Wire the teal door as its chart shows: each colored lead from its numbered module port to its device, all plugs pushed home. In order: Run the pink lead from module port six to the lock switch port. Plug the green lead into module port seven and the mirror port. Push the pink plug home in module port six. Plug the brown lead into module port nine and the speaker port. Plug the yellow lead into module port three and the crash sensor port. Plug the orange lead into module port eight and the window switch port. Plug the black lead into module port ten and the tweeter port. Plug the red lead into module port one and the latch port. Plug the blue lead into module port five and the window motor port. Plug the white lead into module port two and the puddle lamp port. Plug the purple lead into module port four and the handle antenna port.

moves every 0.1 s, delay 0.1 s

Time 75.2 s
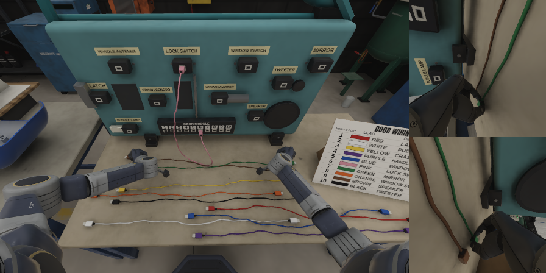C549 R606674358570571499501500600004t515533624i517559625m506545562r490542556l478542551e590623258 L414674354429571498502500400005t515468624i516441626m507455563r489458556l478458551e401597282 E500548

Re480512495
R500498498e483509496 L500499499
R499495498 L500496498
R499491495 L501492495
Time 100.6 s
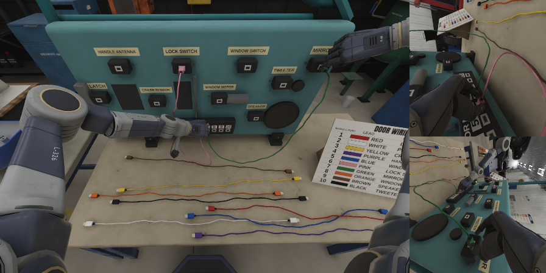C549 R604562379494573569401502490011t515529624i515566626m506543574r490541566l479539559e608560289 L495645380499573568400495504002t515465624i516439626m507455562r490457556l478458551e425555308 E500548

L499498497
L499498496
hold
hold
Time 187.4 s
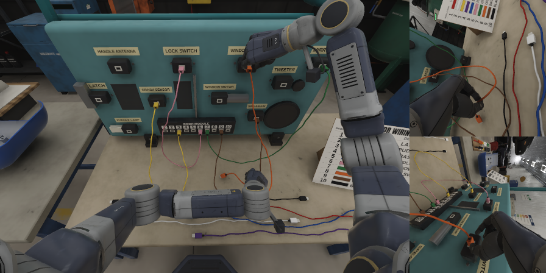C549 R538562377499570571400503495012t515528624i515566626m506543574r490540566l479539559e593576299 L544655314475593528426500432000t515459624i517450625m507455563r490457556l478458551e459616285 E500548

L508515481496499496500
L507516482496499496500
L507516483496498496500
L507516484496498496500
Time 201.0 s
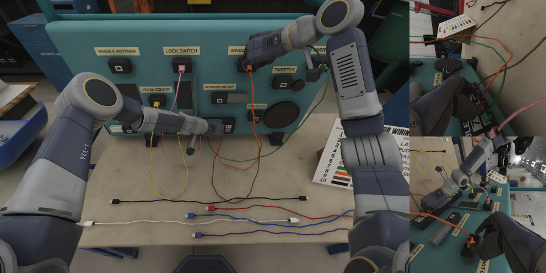C549 R539562377499570571400503495012t515528624i515566626m506543574r490540566l479539559e593576299 L512644380502575567401494509002t517464624i516439626m507455563r490457556l478458551e444550311 E500548

L499499497
L499499497
L499499497
hold
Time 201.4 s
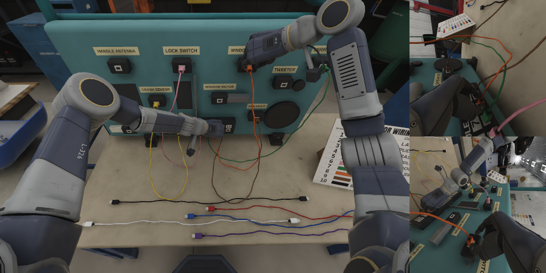C549 R539561376499570571400503495012t515528624i515566626m506543574r490540566l479539559e593576299 L512644379501574567401494509002t516464624i516439626m507455563r490457556l478458551e443550310 E500548

hold
L499499498
L499499500t499477491i504526489
Lt500492498i501509498
L499499501t500501500i500499500
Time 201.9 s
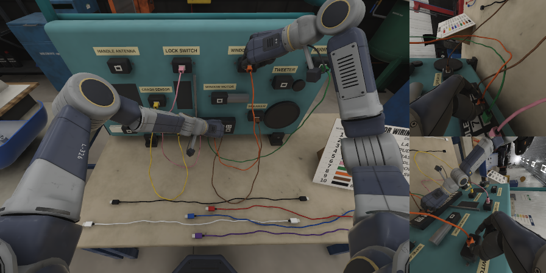C549 R539561376499570571400503495012t515528624i515566626m506543574r490540566l479539559e593576299 L512644379501574567401494509003t516465625i516438626m507455563r490457556l478458551e443550311 E500548

Lt500502500i500498500
Lt500503499i500497499
L499499499t499503499i499497499
L499497495t499503500
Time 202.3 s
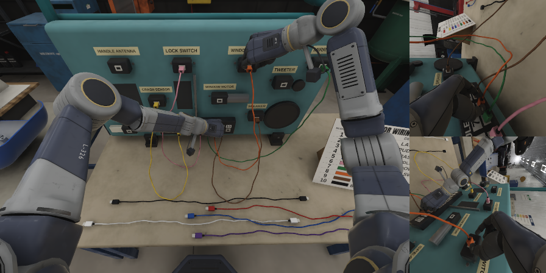C549 R539562376499570571400503495012t515528624i515566626m506543574r490540566l479539559e593576299 L512644380501574567401494509007t516467624i516435626m507455563r490457556l478458551e443550311 E500548

R499499495 L499493488t499503500
R499498490t499498500i500502500 L500490480t500503501
R499496481 L500489468i500501500m500501502r500501502l500501501
R499494471 L499490458i500502500m500501505r500503503l501502503
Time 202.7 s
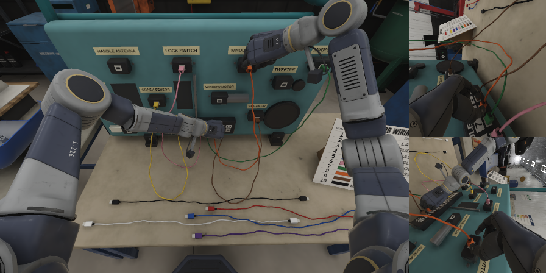C549 R539561372499570571400503495014t515527624i515567626m506543574r490540566l479539559e594577298 L512640371501574567401494509011t515471624i515434625m507455564r490457556l478458552e436548309 E500548

R500493463500502500500 L499490451m499500506r500502506l501502505
R501493458500504500500 L500490447t500499500m499500504r500501504l500501503
R501494455500507500500 L500490446500498500500i500501500r500500503l500500502
R502495455500510500500e513501489 L500491447500496500500t500503500i500498500m500500502r500500502l500500502
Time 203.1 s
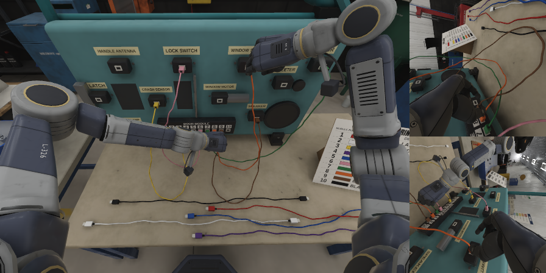C549 R539558355503570572400503501015t515526624i515567626m506543574r490540566l479539559e599580293 L512636350501574567400494508010t516470625i515435626m506456569r490460562l478460556e421555306 E500548

R503498456499513500500e514499489 L499492450500491500500m500500502r500500502
R505502458499515501500e512499489 L498492454501487500500m500500502r500500502
R507506462500516501500 L496494461501483500500m500500502r500500502l501500502
R509510467500516500500 L494496467501481500500m500500502r500500502e514524504
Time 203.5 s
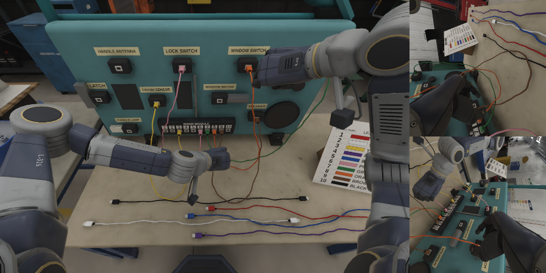C549 R543559338518570570403502522015t515526624i515567626m506543574r490540566l479539559e605580289 L511633330489574567401495490014t515474625i515433626m506456571r490460564l478460558e418567305 E500548

R512515472499515500500e512502487 L490497472501481500500m500500502
R514519477499515501500e519500479 L487499477501481501500m500500502l500501501
R517524480500516500500e518505476 L483501481501481501500
R519528483500516500500e511516477 L478503484501481501500
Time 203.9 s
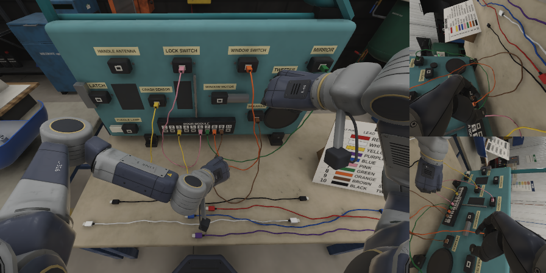C549 R550567327533570563411502545015t515526624i515567626m506543574r490540566l479539559e611581280 L505632320471573562408495462014t515474625i515433626m506456574r490460566l479461560e424575306 E500548

R521533486500515500500e507527473 L472505488501481501500
R523537489500515500500e504534467 L468507490501481500500
R525540491500515500500e500540460 L463508492501481501500
R526542493500515500500e495544453 L460508494501482501500
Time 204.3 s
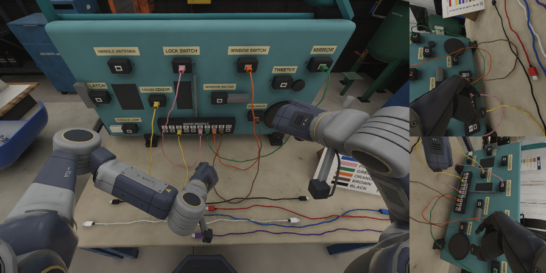C549 R561584322546570554423501564015t515526624i515567626m506543574r490540566l479539559e613596266 L491634315455572552422496438014t515474625i515433626m506456574r490460566l479461560e423582304 E500548

R526543494500514500500e487545446 L457510495501483501500
R526544495500513500500e479544440 L455511496501484501500
R526544496500513500500e472540439 L453511497501484500500
R526545497500513500500e466534440 L451512497501484500500
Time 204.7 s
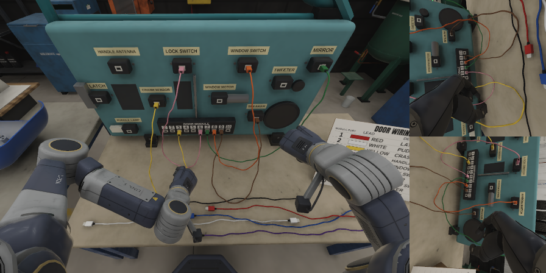C549 R573603320556570543438501579015t515526624i515567626m506543574r490540566l479539559e605615240 L471639313443572540439497420014t515474625i515433626m506456574r490460566l479461560e412584298 E500548

R525545497500512500500e469521443 L450513497501485500500
R525544498501511500500e492498450 L449514498501485501500
R524544498501511500500e527468463 L449514498501486501500
R525546496500510501500e543452477 L450515499501486500500
